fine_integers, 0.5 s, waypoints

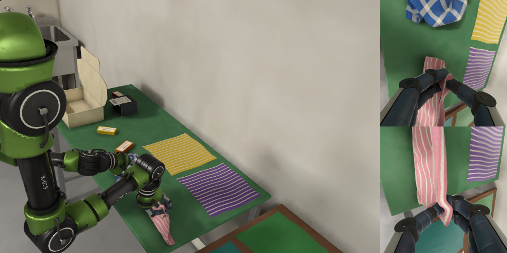R 489 -149 148, 56 1 -83, 83 1 56, 0, tips 0 -5 146, 12 4 147, -12 5 147. L 488 70 148, 57 1 -82, 82 1 57, 0, tips 0 7 144, 12 -1 146, -12 -4 146. Base. Camera -47 -890 1071, 55 65 -52, 80 -60 9
48931,-14873,14819,18709,18933,5814,0,0,-495,14575,1151,373,14659,-1151,495,14748,48828,6951,14839,18719,18874,5878,0,0,658,14412,1151,-95,14559,-1151,-428,14639,0,0,0

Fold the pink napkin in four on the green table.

53565,-15283,20909,18254,18135,6563,0,0,2535,12588,1151,-1864,13334,-1151,-2150,13318,53642,6524,20900,18268,18105,6580,0,0,-1971,12808,1151,1813,13410,-1152,1808,13370,5,-1,0
